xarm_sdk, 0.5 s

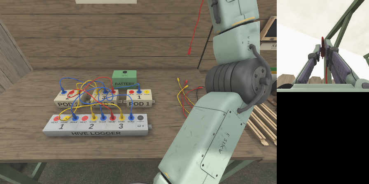R 770 -202 845, 44 -25 87, -49 -87 0, 11. Base. Head 0 40. Camera 241 0 501, 77 0 -64, 0 -100 0
arm.set_servo_cartesian([769.6, -202.1, 845.0, 0.2, -30.0, 150.3])
arm.set_gripper_position(78)
base.move(0.0, 0.0, 0.0)
head.move(0.0, 40.1)

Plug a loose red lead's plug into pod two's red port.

arm.set_servo_cartesian([824.6, -135.5, 842.1, 0.2, -30.3, 150.3])
arm.set_gripper_position(1)
